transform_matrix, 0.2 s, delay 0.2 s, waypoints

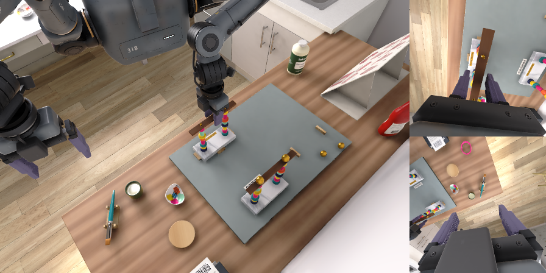R 530 -313 432, 0 0 -100, 0 -100 0, 94. L 408 80 187, 0 0 -100, 97 26 0, 37. Base. Camera 892 -130 894, -51 18 -84, 42 91 -6
right matrix: 1.000 0.000 0.001 0.530 0.000 -1.000 0.000 -0.313 0.001 0.000 -1.000 0.432; gripper: 0.094
left matrix: -0.260 0.966 0.000 0.408 0.966 0.260 0.000 0.080 0.000 0.000 -1.000 0.187; gripper: 0.037
base: 0.000 0.000 0.000

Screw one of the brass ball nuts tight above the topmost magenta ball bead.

left matrix: -0.262 0.965 -0.001 0.408 0.965 0.262 0.002 0.080 0.002 0.000 -1.000 0.195
base: 0.000 0.000 -0.001
